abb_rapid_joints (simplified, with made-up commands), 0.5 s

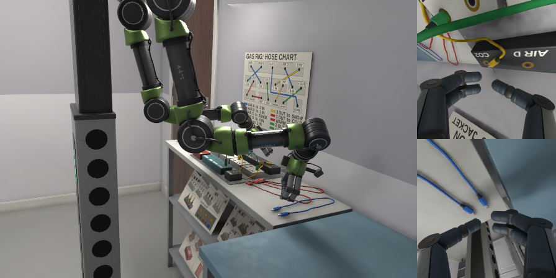R joints 29 6 93 35 -111 103, 413 -362 910, -30 1 -95, -44 -89 12, 16, tips 0 -17 129, 12 15 130, -12 16 131. L joints -23 7 89 -26 -62 -70, 612 0 932, 46 -51 -73, 46 84 -30, 16, tips 0 17 129, 12 -16 131, -12 -16 131. Torso joints 744. Base. Camera -215 -1117 1334, 41 88 -24, 91 -42 3
T_ROB_R: MoveAbsJ [29.4,5.9,93.0,34.9,-111.0,102.9], v10, fine, tool0;
T_ROB_R: g_MoveTo 15.5;
T_ROB_R: Set_thumb [0.0,-17.1,129.4];
T_ROB_R: Set_index [11.5,15.3,130.1];
T_ROB_R: Set_middle [-11.5,15.8,130.9];
T_ROB_L: MoveAbsJ [-22.6,6.9,88.8,-25.8,-62.2,-70.4], v10, fine, tool0;
T_ROB_L: g_MoveTo 15.7;
T_ROB_L: Set_thumb [0.0,16.9,129.3];
T_ROB_L: Set_index [11.5,-16.0,130.8];
T_ROB_L: Set_middle [-11.5,-15.8,131.0];
Set_torso [744.4];
Set_base [0.0,0.0,0.0];

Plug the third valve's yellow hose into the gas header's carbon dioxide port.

T_ROB_R: Set_thumb [0.0,-16.3,129.0];
T_ROB_R: Set_index [11.5,14.7,130.6];
T_ROB_R: Set_middle [-11.5,15.0,130.8];
T_ROB_L: MoveAbsJ [-22.6,7.0,85.3,-26.7,-59.0,-68.5], v50, fine, tool0;
T_ROB_L: Set_thumb [0.0,17.7,129.5];
T_ROB_L: Set_index [11.5,-15.2,131.0];
T_ROB_L: Set_middle [-11.5,-15.7,131.0];
